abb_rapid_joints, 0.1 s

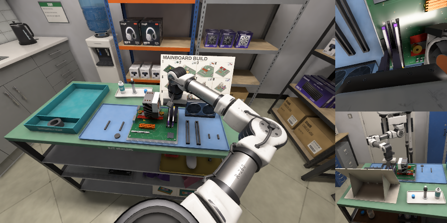R joints 66 92 -84 98 -86 94 -131, 741 -147 51, 1 3 -100, 28 96 3, 10. Torso joints 621. Base. Head -11 43. Camera 251 -16 538, 72 -14 -68, -20 -98 0
MoveAbsJ [66.3,91.8,-83.9,98.4,-86.3,94.3,-131.2], vmax, fine, tool0;
g_MoveTo 9.7;
Set_torso [620.9];
Set_base [0.0,0.0,0.0];
Set_head [-11.3,42.8];

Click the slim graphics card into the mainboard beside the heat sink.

MoveAbsJ [66.2,92.2,-83.5,98.2,-85.8,94.6,-131.2], vmax, fine, tool0;
g_MoveTo 20.8;
